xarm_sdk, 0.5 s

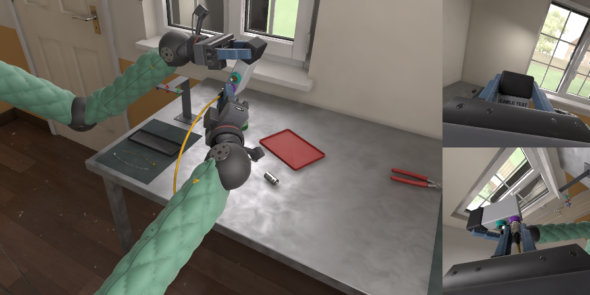R 846 50 1205, 13 97 19, -41 23 -88, 20. L 911 86 1291, 78 -60 17, -61 -79 7, 60. Camera 732 -643 1578, 12 79 -60, 99 -15 0
right.set_servo_cartesian([845.7, 50.3, 1204.5, -77.5, 25.4, -2.4])
right.set_gripper_position(152)
left.set_servo_cartesian([910.9, 85.7, 1290.6, 22.6, -79.3, 119.9])
left.set_gripper_position(462)

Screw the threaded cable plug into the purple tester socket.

right.set_servo_cartesian([845.9, 50.2, 1202.8, -60.5, 42.6, 5.6])
right.set_gripper_position(0)
left.set_servo_cartesian([910.4, 86.1, 1290.6, 23.4, -79.2, 119.0])
left.set_gripper_position(385)
